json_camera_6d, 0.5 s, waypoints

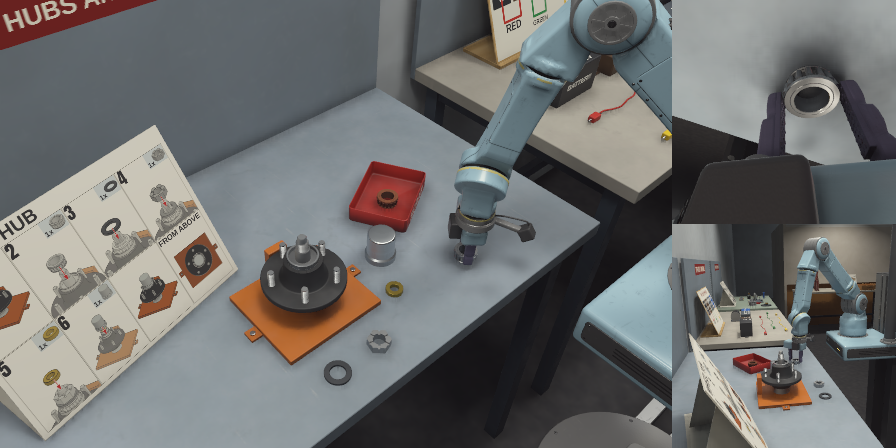R 244 60 1204, 0 73 69, 5 -69 73, 44. Base. Camera 1755, 0 -72 -69
{"arm": {"position": [0.244, 0.060, 1.204], "rotation": [-0.999, -0.028, 0.036, 0.045, -0.685, 0.727], "gripper": 0.044}, "base": [0.000, 0.000, 0.000]}

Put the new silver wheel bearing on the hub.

{"arm": {"position": [0.242, 0.052, 1.194], "rotation": [-0.999, -0.028, 0.035, 0.045, -0.685, 0.727], "gripper": 0.034}, "base": [0.000, 0.000, 0.000]}
